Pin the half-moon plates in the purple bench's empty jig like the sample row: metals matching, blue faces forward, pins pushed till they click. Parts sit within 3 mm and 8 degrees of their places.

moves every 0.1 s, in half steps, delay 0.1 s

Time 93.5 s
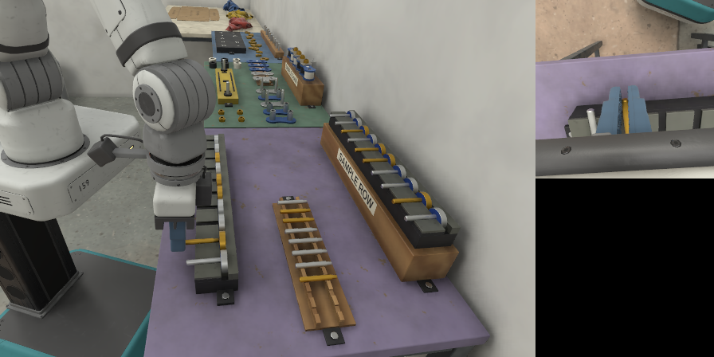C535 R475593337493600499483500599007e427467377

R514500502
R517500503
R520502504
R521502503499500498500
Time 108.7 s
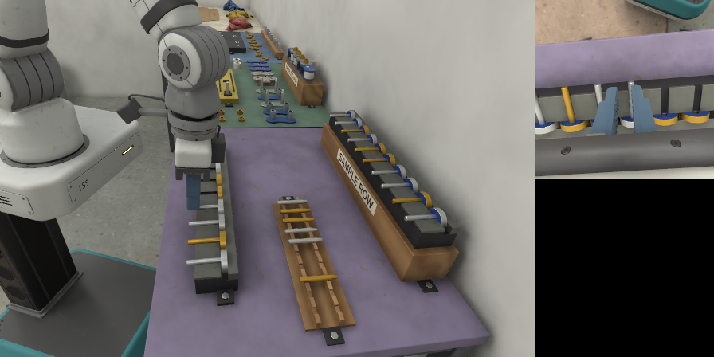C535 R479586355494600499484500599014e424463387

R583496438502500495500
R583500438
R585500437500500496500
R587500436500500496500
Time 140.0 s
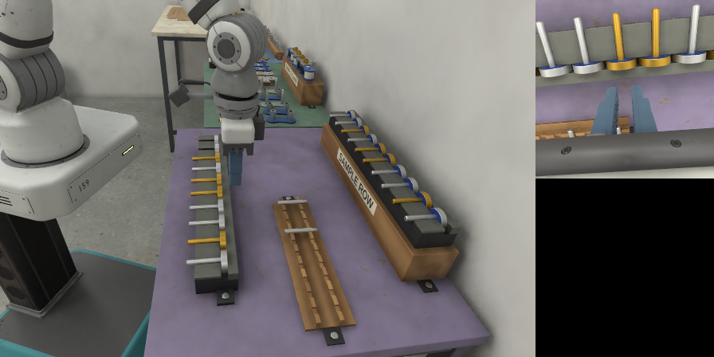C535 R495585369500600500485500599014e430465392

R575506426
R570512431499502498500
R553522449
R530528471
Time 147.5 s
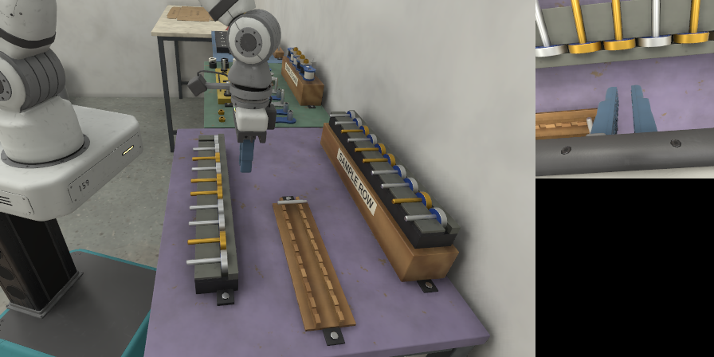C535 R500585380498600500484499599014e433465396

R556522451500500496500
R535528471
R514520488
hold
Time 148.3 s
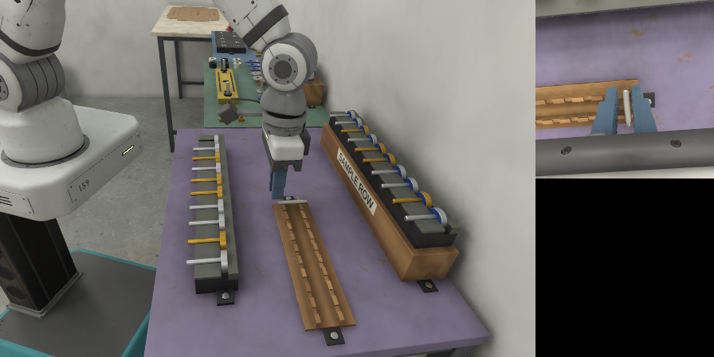C535 R512590369500600500484500599014e443472390

R499522503500502500500
R498530501
R500528500
R502522499
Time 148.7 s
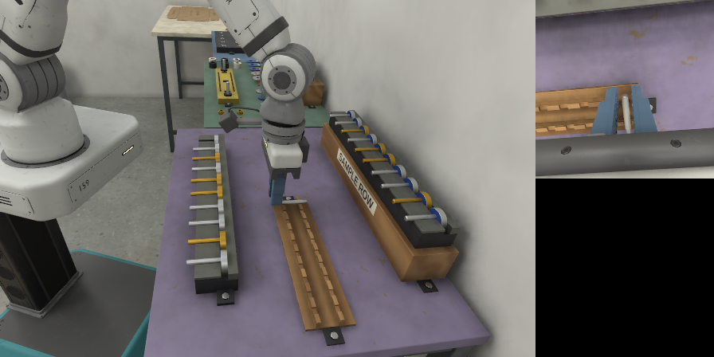C535 R512594370500600500484500599014e445474389

R504512500
R503504501
hold
R500500500500500500486
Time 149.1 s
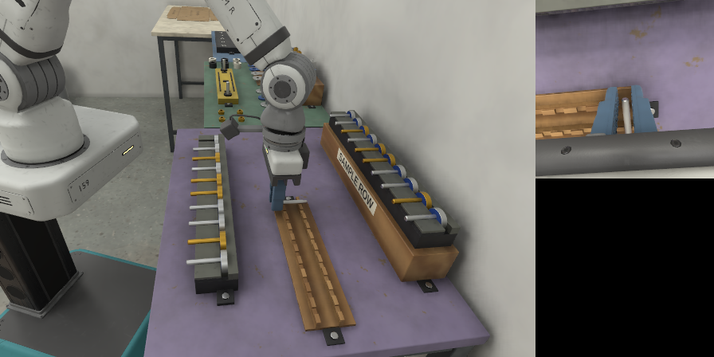C535 R513597370500600500484500599014e447475389

hold
hold
hold
hold
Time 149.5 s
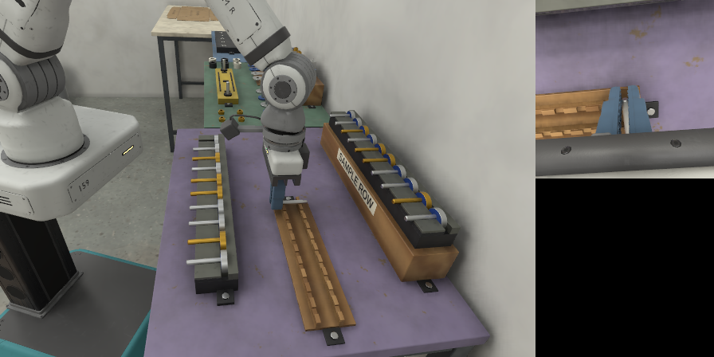C535 R513597370500600500484500599007e447475389

hold
R499478503
R493458508
R473446527
R450454548
R432470566
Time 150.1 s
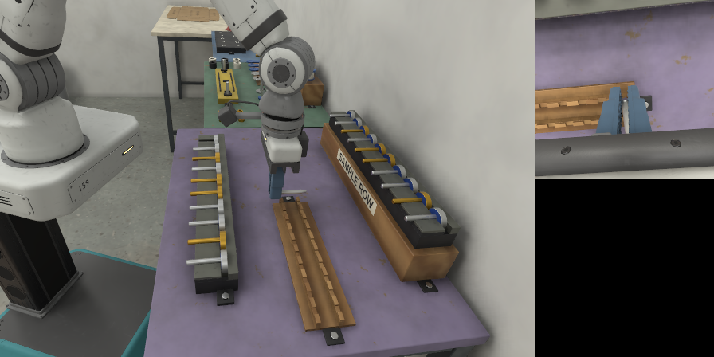C535 R511590372500600500485500599007e442472391

R422488573
R420498576
R422500575
R422500575
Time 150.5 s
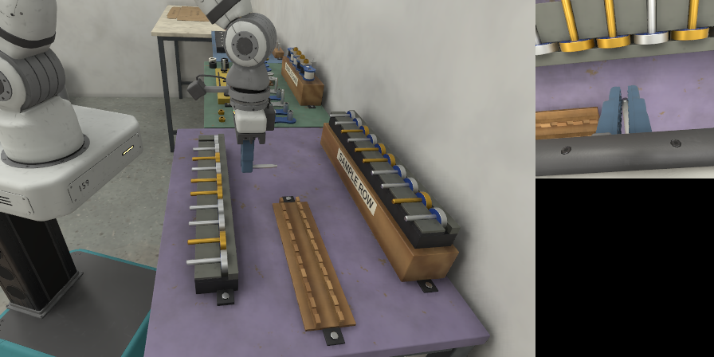C535 R496587386501600500484500599007e430464398

R419500575501498502500
R420498576
R422498575
R423500575
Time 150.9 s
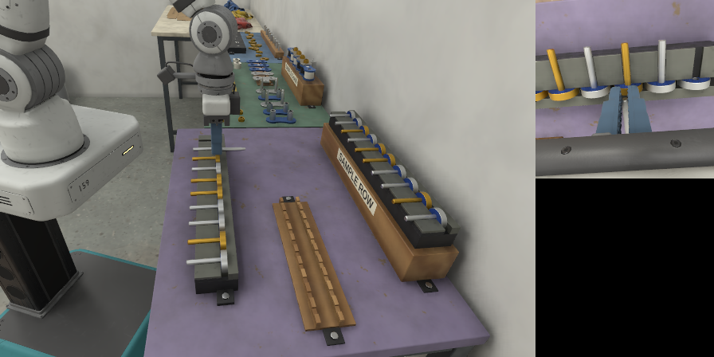C535 R480587401500600500484500599007e418459404

R426502571
R441504557
R459504539
R480504519
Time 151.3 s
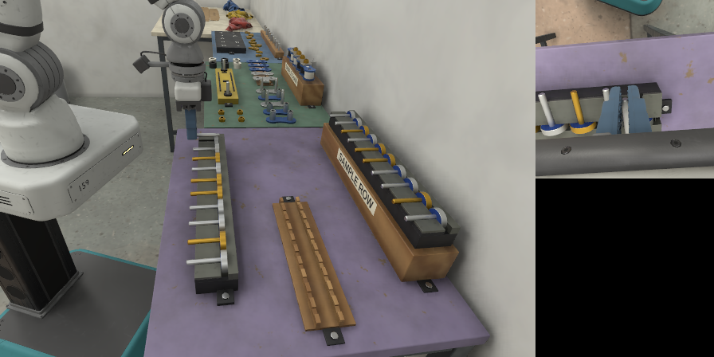C535 R465587414500600500483500599007e407456408

hold
hold
hold
hold
R500514500497500508500
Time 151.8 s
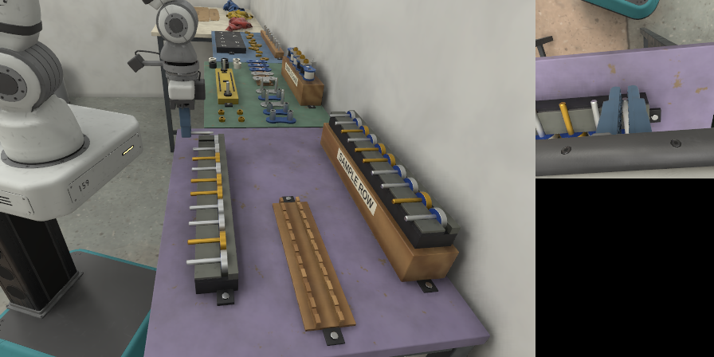C535 R462588417500600501484499599007e405456408

R498528501496500513500
R501528502497500513500
R501516502
R504504500
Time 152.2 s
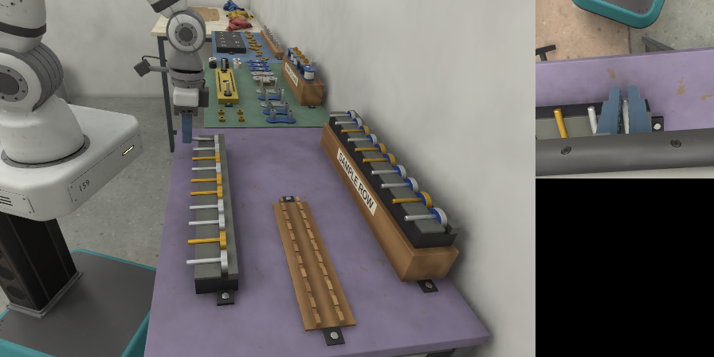C535 R463592417493600499484500599007e413458410

R510502502
R516502501
R517500503
R520500504
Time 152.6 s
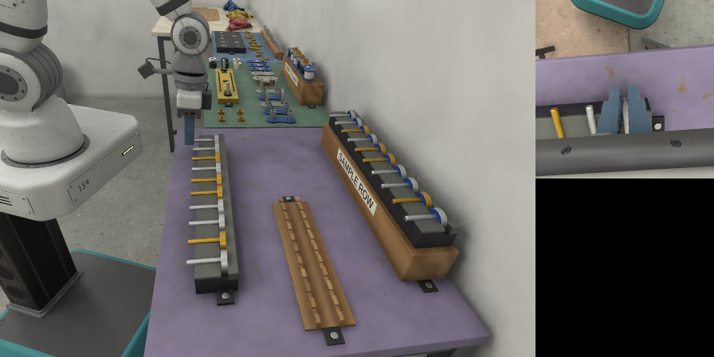C535 R464593417493600499484500599007e415458410

R521500503
hold
hold
hold
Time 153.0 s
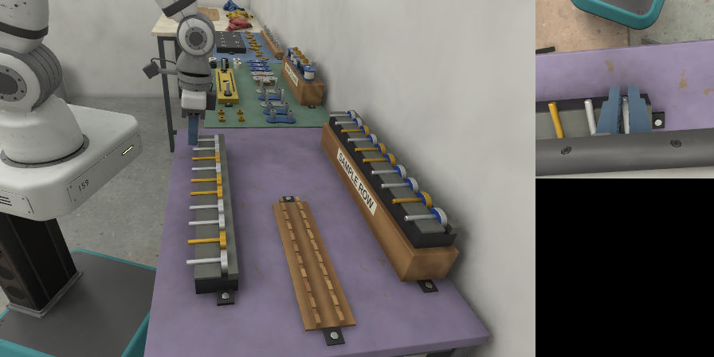C535 R466593417491600499484500599007e417459410

R505500502
R503500501500500496510
R500500500501500497507
hold
hold
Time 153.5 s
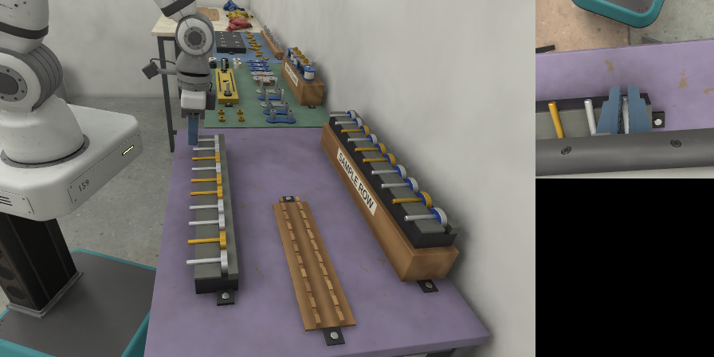C535 R466593417493600499484500599007e417459410

hold
hold
R500496500
R500478500
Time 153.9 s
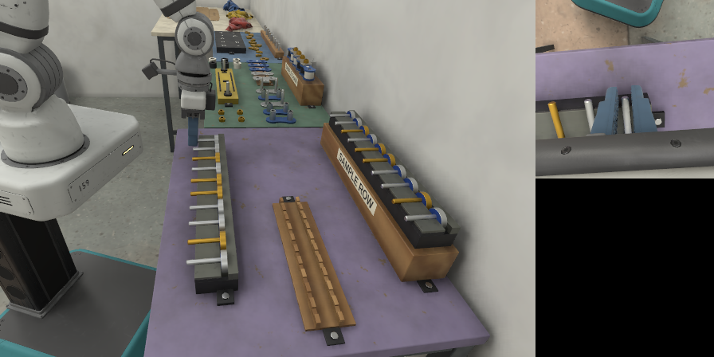C535 R466593417493600499484500599014e416459410

R502456499499500498540
R508430494500500496540
R515414486502500495540
R528410475501500493540
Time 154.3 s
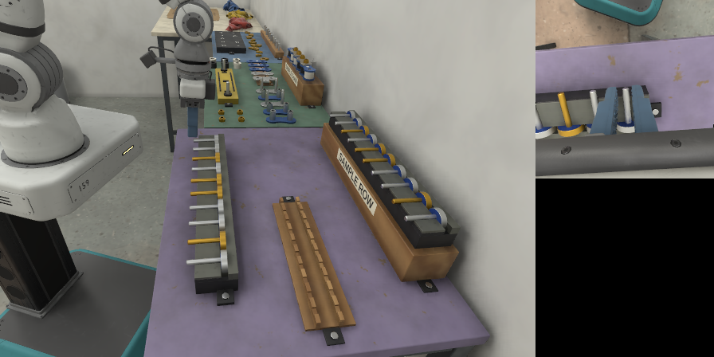C535 R466585417494600499484500599020e409457409

R535416467501500493532
R533436468501500493500
R526456476
R513478487
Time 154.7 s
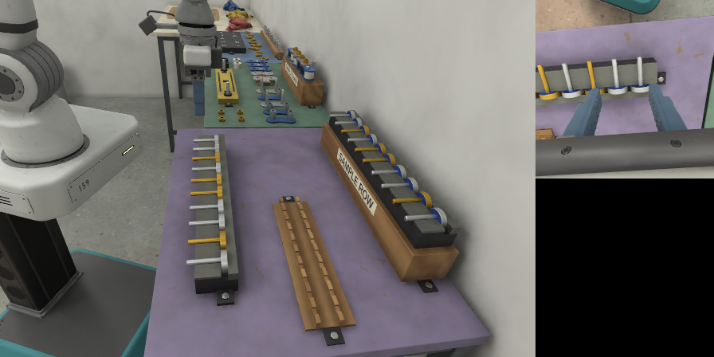C535 R472568411499600500484500599056e398455406

hold
hold
R500500500
hold
R500506491500500500460
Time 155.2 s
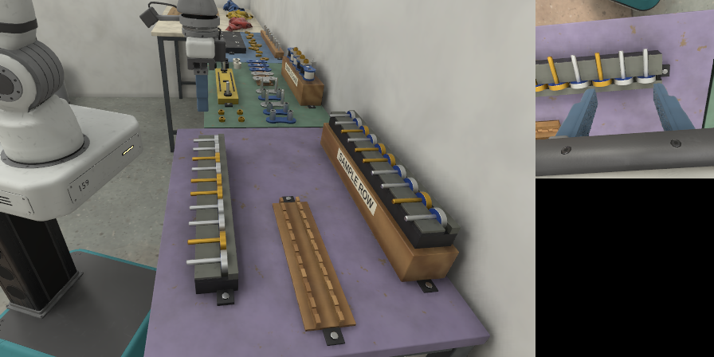C535 R474565410500600500484500599061e397455406

R496518475500500500460
R493532454500500500460
R489546434
R485556420
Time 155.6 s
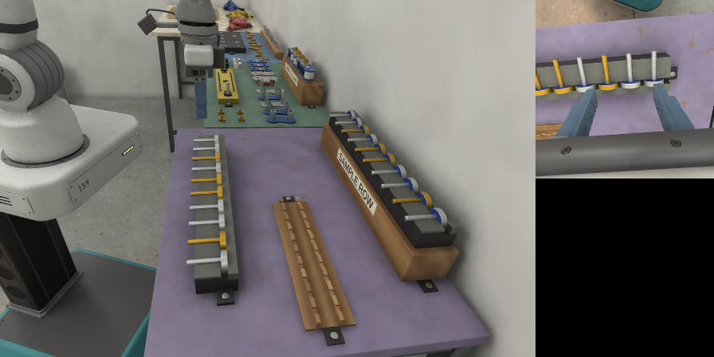C535 R473569405500600500483500599061e399455406

R485560413
R485560413499500498460
R484562416499500498460
R487558430498500501461
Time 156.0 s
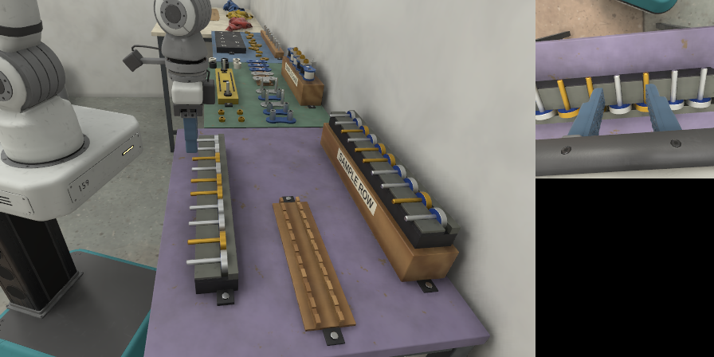C535 R471580388500600501484499599040e406456402

R492548453498500501500
R496536475
R497526490
R500518496
